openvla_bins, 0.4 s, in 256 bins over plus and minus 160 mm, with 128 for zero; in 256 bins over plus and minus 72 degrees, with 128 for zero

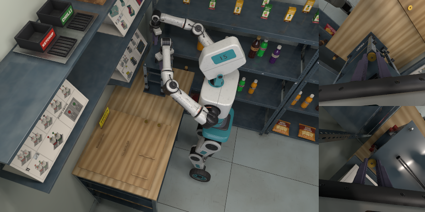R -36 -501 1999, -6 49 87, 36 82 -44, 25. L 26 -281 1853, -6 48 88, -80 50 -33, 26. Base. Camera 1727, -1 -55 -83

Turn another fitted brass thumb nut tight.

128 128 128 130 109 93 69 127 128 128 131 109 93 81 128 128 128
